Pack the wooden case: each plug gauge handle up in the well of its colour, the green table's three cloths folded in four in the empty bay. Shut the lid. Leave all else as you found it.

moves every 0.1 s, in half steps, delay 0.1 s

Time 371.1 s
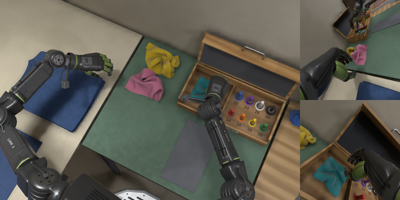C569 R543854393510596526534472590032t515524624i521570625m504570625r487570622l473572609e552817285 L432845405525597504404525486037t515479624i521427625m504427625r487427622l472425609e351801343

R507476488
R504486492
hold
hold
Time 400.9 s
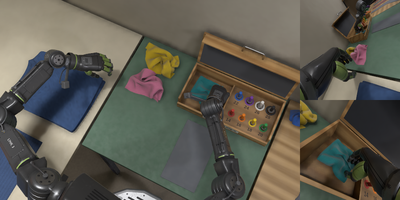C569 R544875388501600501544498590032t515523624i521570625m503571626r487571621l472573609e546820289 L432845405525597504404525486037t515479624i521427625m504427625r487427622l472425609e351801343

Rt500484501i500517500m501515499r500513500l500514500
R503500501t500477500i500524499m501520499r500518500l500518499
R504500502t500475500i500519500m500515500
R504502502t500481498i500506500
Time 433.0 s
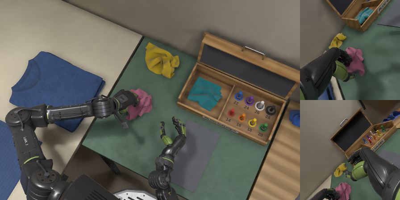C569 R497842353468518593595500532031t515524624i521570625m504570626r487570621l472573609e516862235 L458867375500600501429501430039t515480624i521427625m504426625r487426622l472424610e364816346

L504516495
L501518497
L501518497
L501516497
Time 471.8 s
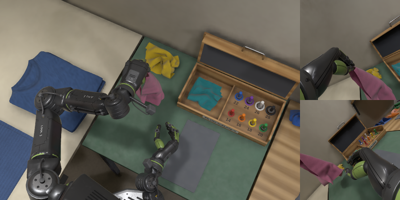C569 R491841348480522596598500520016t515532623i521563625m504564625r487566621l472568610e503864234 L479797386519585549469552421000t513459625i522451625m503450625r487453622l472451609e395803361

R475498503497512499500e463500520 L520492484503490501500
R475498505498512501500e468498524 L520492484503490501500
R475498505500510500500e476496526 L520494484502490499500
R482496505500508500500e488498525 L517494486502492499500
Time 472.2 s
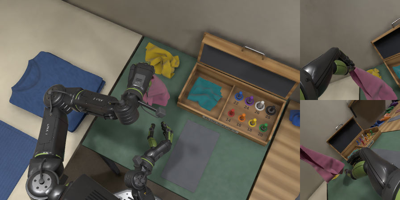C569 R486841349489524597599500511021t515529625i521565625m504565625r487566621l472568610e495864238 L483796383515584551475554420000t513459625i522451625m503450625r487453622l472451609e403801362

R488496503500506500500e496498522 L514494488502494499500
R493498500e499498513
hold
R501498497500500500500
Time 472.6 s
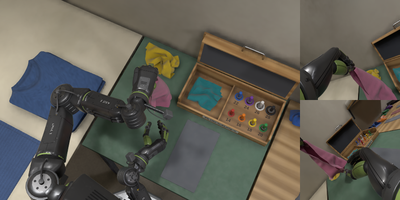C569 R483841351494524597600500506021t515529625i521565625m504565625r487566621l472568610e493863243 L486795381514584553479555419000t513459625i522451625m503450625r487453622l472451609e408800361

L499498496
hold
hold
hold
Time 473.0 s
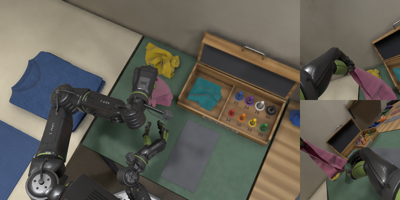C569 R483841350494524597600500506021t515529625i521565625m504565625r487566621l472568610e493863243 L486795381514584553479555419000t513459625i522451625m503450625r487453622l472451609e408800361

R503498498
hold
hold
hold
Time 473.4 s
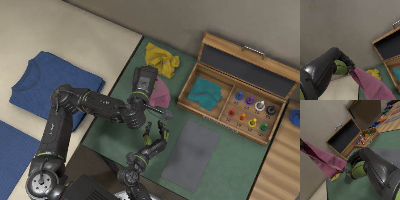C569 R484841351494524597600500506021t515529625i521565625m504565625r487566621l472568610e493863242 L486795381514584553479555419000t513459625i522451625m503450625r487453622l472451609e408800361

hold
hold
hold
hold
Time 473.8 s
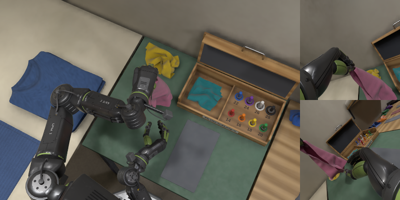C569 R484841351494524597600500506021t515529625i521565625m504565625r487566621l472568610e493863242 L486795381514584553479555419000t513459625i522451625m503450625r487453622l472451609e408800361

hold
hold
hold
hold
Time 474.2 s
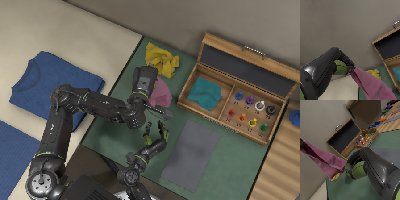C569 R484841351494524597600500506021t515529625i521565625m504565625r487566621l472568610e493863242 L486795381514584553479555419000t513459625i522451625m503450625r487453622l472451609e408800361

hold
hold
hold
hold
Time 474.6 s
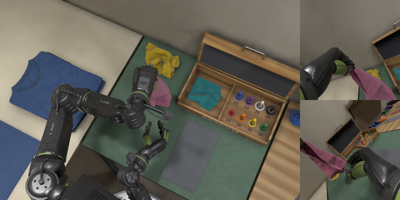C569 R484841351494524597600500506021t515529625i521565625m504565625r487566621l472568610e493863242 L486795381514584553479555419000t513459625i522451625m503450625r487453622l472451609e408800361

hold
hold
hold
hold
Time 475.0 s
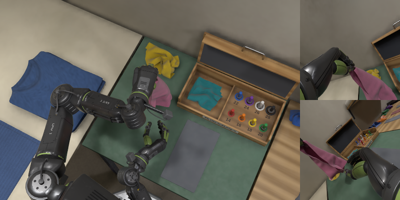C569 R484841351494524597600500506021t515529625i521565625m504565625r487566621l472568610e493863242 L486795381514584553479555419000t513459625i522451625m503450625r487453622l472451609e408800361

hold
hold
hold
hold
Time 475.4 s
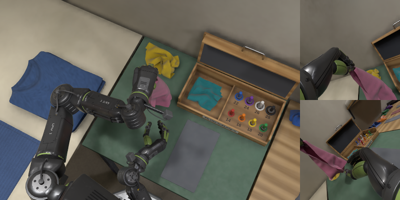C569 R484841351494524597600500506021t515529625i521565625m504565625r487566621l472568610e493863242 L486795381514584553479555419000t513459625i522451625m503450625r487453622l472451609e408800361

hold
hold
hold
hold
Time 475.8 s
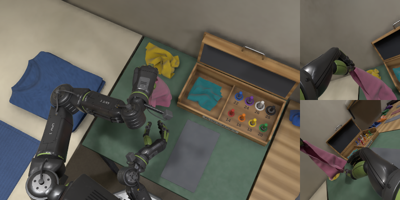C569 R484841351494524597600500506021t515529625i521565625m504565625r487566621l472568610e493863242 L486795381514584553479555419000t513459625i522451625m503450625r487453622l472451609e408800361

hold
hold
hold
hold
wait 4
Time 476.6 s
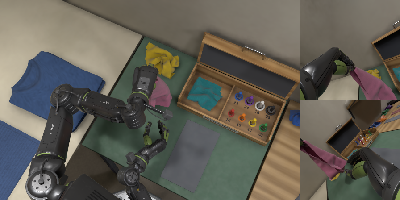C569 R484841351494524597600500506021t515529625i521565625m504565625r487566621l472568610e493863242 L486795381514584553479555419000t513459625i522451625m503450625r487453622l472451609e408800361

hold
hold
hold
hold
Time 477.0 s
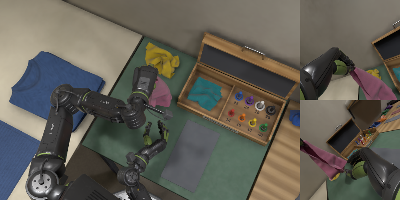C569 R484841351494524597600500506021t515529625i521565625m504565625r487566621l472568610e493863242 L486795381514584553479555419000t513459625i522451625m503450625r487453622l472451609e408800361

hold
hold
hold
hold
hold
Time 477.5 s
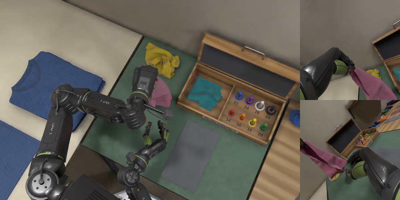C569 R484841351494524597600500506021t515529625i521565625m504565625r487566621l472568610e493863242 L486795381514584553479555419000t513459625i522451625m503450625r487453622l472451609e408800361

hold
hold
hold
hold
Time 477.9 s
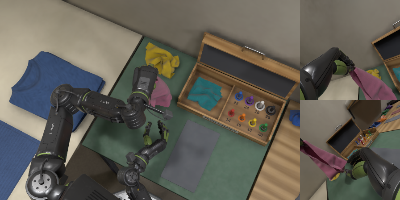C569 R484841351494524597600500506021t515529625i521565625m504565625r487566621l472568610e493863242 L486795381514584553479555419000t513459625i522451625m503450625r487453622l472451609e408800361

hold
hold
hold
hold
hold
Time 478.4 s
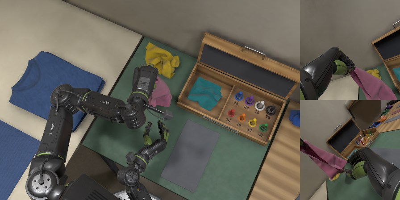C569 R484841351494524597600500506021t515529625i521565625m504565625r487566621l472568610e493863242 L486795381514584553479555419000t513459625i522451625m503450625r487453622l472451609e408800361

hold
hold
hold
hold
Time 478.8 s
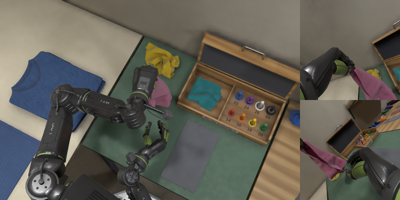C569 R484841351494524597600500506021t515529625i521565625m504565625r487566621l472568610e493863242 L486795381514584553479555419000t513459625i522451625m503450625r487453622l472451609e408800361

hold
hold
hold
hold
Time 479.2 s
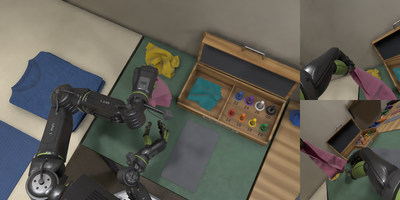C569 R484841351494524597600500506021t515529625i521565625m504565625r487566621l472568610e493863242 L486795381514584553479555419000t513459625i522451625m503450625r487453622l472451609e408800361

hold
hold
hold
hold
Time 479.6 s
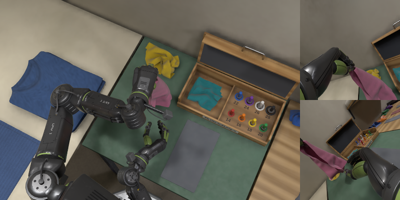C569 R484841351494524597600500506021t515529625i521565625m504565625r487566621l472568610e493863242 L486795381514584553479555419000t513459625i522451625m503450625r487453622l472451609e408800361

hold
hold
hold
hold
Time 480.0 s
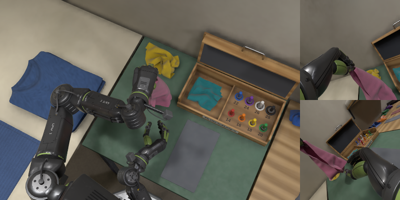C569 R484841351494524597600500506021t515529625i521565625m504565625r487566621l472568610e493863242 L486795381514584553479555419000t513459625i522451625m503450625r487453622l472451609e408800361

hold
hold
hold
hold
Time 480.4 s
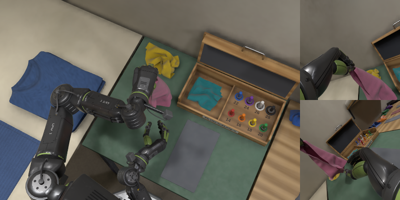C569 R484841351494524597600500506021t515529625i521565625m504565625r487566621l472568610e493863242 L486795381514584553479555419000t513459625i522451625m503450625r487453622l472451609e408800361

hold
hold
hold
hold
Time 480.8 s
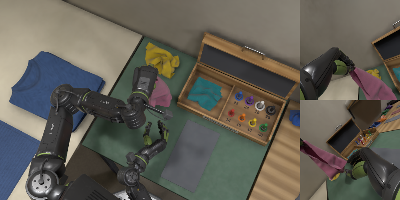C569 R484841351494524597600500506021t515529625i521565625m504565625r487566621l472568610e493863242 L486795381514584553479555419000t513459625i522451625m503450625r487453622l472451609e408800361

hold
hold
hold
hold
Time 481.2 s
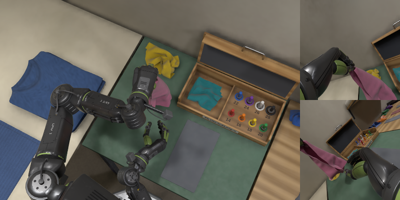C569 R484841351494524597600500506021t515529625i521565625m504565625r487566621l472568610e493863242 L486795381514584553479555419000t513459625i522451625m503450625r487453622l472451609e408800361

hold
hold
hold
hold
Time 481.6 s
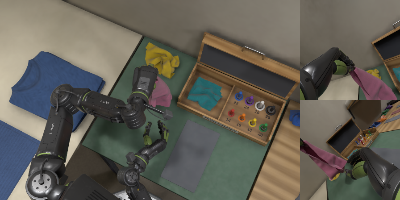C569 R484841351494524597600500506021t515529625i521565625m504565625r487566621l472568610e493863242 L486795381514584553479555419000t513459625i522451625m503450625r487453622l472451609e408800361

hold
hold
hold
hold
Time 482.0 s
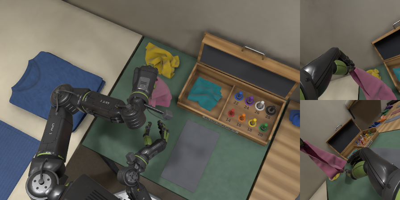C569 R484841351494524597600500506021t515529625i521565625m504565625r487566621l472568610e493863242 L486795381514584553479555419000t513459625i522451625m503450625r487453622l472451609e408800361

hold
hold
hold
hold
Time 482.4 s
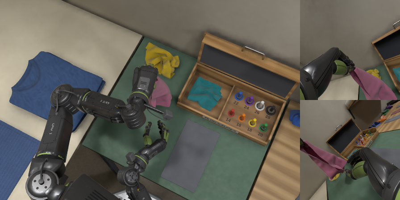C569 R484841351494524597600500506021t515529625i521565625m504565625r487566621l472568610e493863242 L486795381514584553479555419000t513459625i522451625m503450625r487453622l472451609e408800361

hold
hold
hold
hold
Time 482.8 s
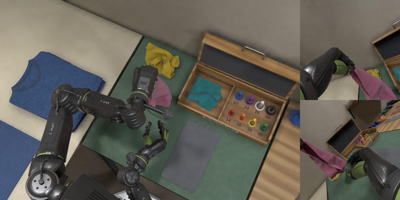C569 R484841351494524597600500506021t515529625i521565625m504565625r487566621l472568610e493863242 L486795381514584553479555419000t513459625i522451625m503450625r487453622l472451609e408800361

hold
hold
hold
hold
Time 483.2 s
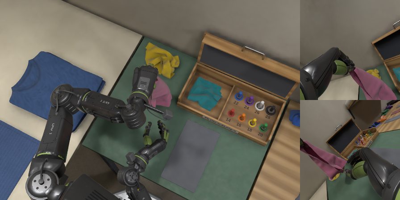C569 R484841351494524597600500506021t515529625i521565625m504565625r487566621l472568610e493863242 L486795381514584553479555419000t513459625i522451625m503450625r487453622l472451609e408800361

hold
hold
hold
hold
hold
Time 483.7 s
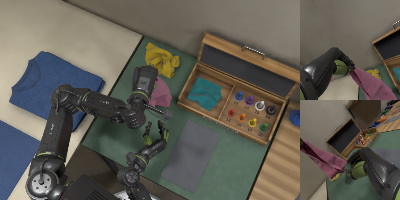C569 R484841351494524597600500506021t515529625i521565625m504565625r487566621l472568610e493863242 L486795381514584553479555419000t513459625i522451625m503450625r487453622l472451609e408800361

hold
hold
hold
hold
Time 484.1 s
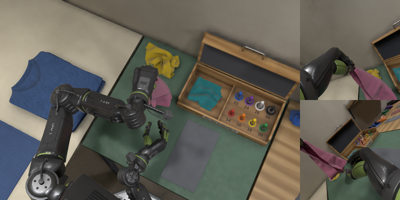C569 R484841351494524597600500506021t515529625i521565625m504565625r487566621l472568610e493863242 L486795381514584553479555419000t513459625i522451625m503450625r487453622l472451609e408800361

hold
hold
hold
hold
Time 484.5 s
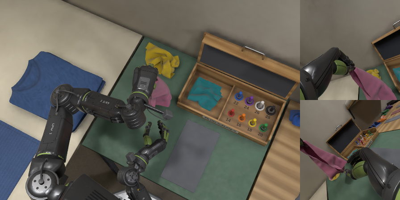C569 R484841351494524597600500506021t515529625i521565625m504565625r487566621l472568610e493863242 L486795381514584553479555419000t513459625i522451625m503450625r487453622l472451609e408800361

R499500503e507500510
R500502507e512500518
R500504514e516498523
R500504517e515496526
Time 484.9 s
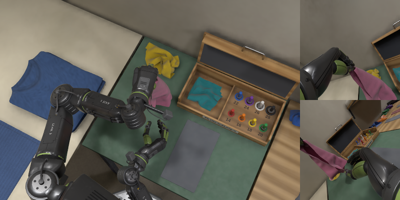C569 R484841352494524597600500506021t515529625i521565625m504565625r487566621l472568610e495863244 L486795381514584553479555419000t513459625i522451625m503450625r487453622l472451609e408800361

R501504519e516496528
R501506519e516496528
R499506520e514494527
R499506520e514494527
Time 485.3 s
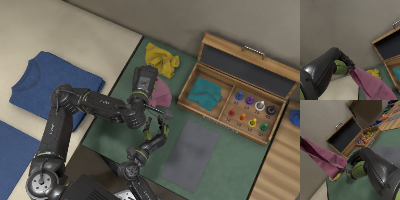C569 R484842356494524597600500506021t515529625i521565625m504565625r487566621l472568610e498862250 L486795381514584553479555419000t513459625i522451625m503450625r487453622l472451609e408800361

R501506519e514494527
R501506519e514494527
R499504520e512492528
R498504518e511492526
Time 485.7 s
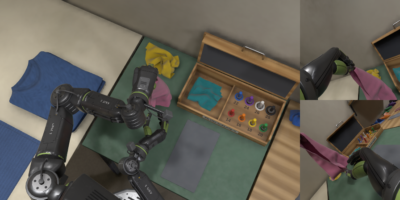C569 R483844361494524597600500506021t515529625i521565625m504565625r487566621l472568610e501861256 L486795381514584553479555419000t513459625i522451625m503450625r487453622l472451609e408800361

R500504514e513492523
R501502509e512492518
Re508496512
hold
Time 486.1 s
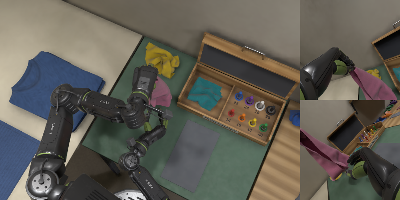C569 R483845365494524597600500506021t515529625i521565625m504565625r487566621l472568610e504859260 L486795381514584553479555419000t513459625i522451625m503450625r487453622l472451609e408800361

R501498497
hold
hold
hold
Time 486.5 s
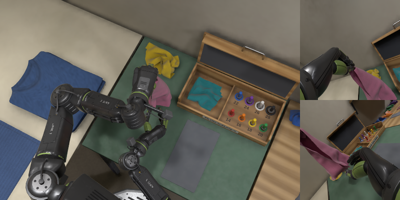C569 R483845365494524597600500506021t515529625i521565625m504565625r487566621l472568610e504859261 L486795381514584553479555419000t513459625i522451625m503450625r487453622l472451609e408800361

hold
hold
hold
hold
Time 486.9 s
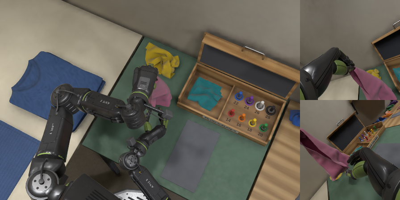C569 R483845365494524597600500506021t515529625i521565625m504565625r487566621l472568610e504859261 L486795381514584553479555419000t513459625i522451625m503450625r487453622l472451609e408800361

hold
hold
hold
hold
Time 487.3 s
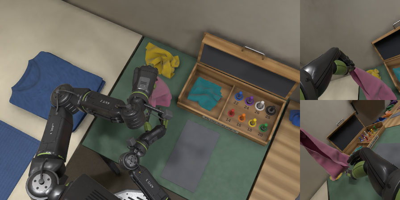C569 R483845365494524597600500506021t515529625i521565625m504565625r487566621l472568610e504859261 L486795381514584553479555419000t513459625i522451625m503450625r487453622l472451609e408800361

hold
hold
hold
hold
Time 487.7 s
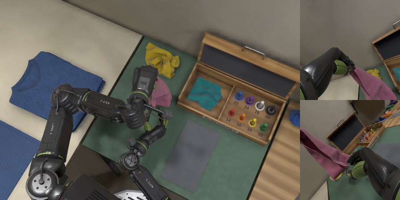C569 R483845365494524597600500506021t515529625i521565625m504565625r487566621l472568610e504859261 L486795381514584553479555419000t513459625i522451625m503450625r487453622l472451609e408800361

hold
hold
hold
hold
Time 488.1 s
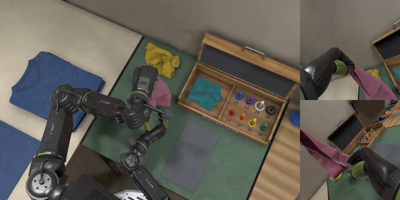C569 R483845365494524597600500506021t515529625i521565625m504565625r487566621l472568610e504859261 L486795381514584553479555419000t513459625i522451625m503450625r487453622l472451609e408800361

hold
hold
hold
hold
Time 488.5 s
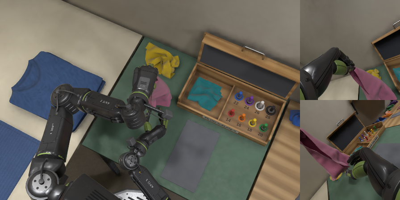C569 R483845365494524597600500506021t515529625i521565625m504565625r487566621l472568610e504859261 L486795381514584553479555419000t513459625i522451625m503450625r487453622l472451609e408800361

hold
hold
hold
hold
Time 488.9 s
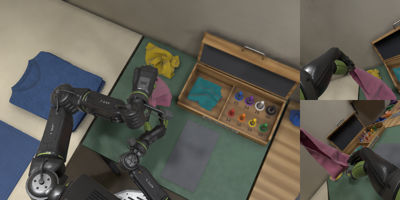C569 R483845365494524597600500506021t515529625i521565625m504565625r487566621l472568610e504859261 L486795381514584553479555419000t513459625i522451625m503450625r487453622l472451609e408800361

hold
hold
hold
hold
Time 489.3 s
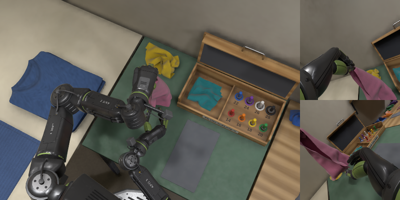C569 R483845365494524597600500506021t515529625i521565625m504565625r487566621l472568610e504859261 L486795381514584553479555419000t513459625i522451625m503450625r487453622l472451609e408800361

hold
hold
hold
hold
